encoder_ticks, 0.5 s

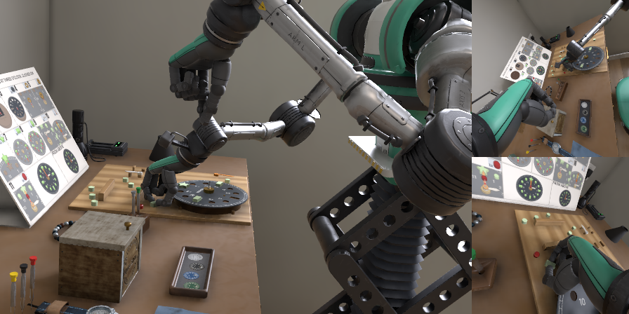R joints 32 17 -54 94 -6 -91 97, 502 -69 789, 12 13 -98, 73 -69 0, 2, tips 18 34 106, 18 58 108, 7 44 74, -10 40 66, -21 39 60. L joints 26 58 -1 124 87 -89 -15, 402 234 1061, -1 0 -100, -57 82 0, 0, tips 14 -41 123, 18 -51 126, 6 -44 68, -10 -42 60, -21 -40 54. Torso joints 291. Base. Camera 386 1011 1206, -5 -97 -26, -99 3 10
2413,2246,1430,3114,1983,1016,3156,2,18,34,106,18,58,108,7,44,74,-10,40,66,-21,39,60,2344,2706,2031,3461,3033,1034,1872,0,14,-41,123,18,-51,126,6,-44,68,-10,-42,60,-21,-40,54,291,0,0,2048

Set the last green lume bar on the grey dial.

2414,2247,1432,3120,1984,1010,3153,0,19,42,102,20,50,104,7,44,71,-10,40,63,-20,39,57,2344,2706,2031,3461,3033,1034,1872,0,15,-43,122,19,-49,125,6,-44,68,-10,-42,60,-21,-40,54,291,0,0,2048
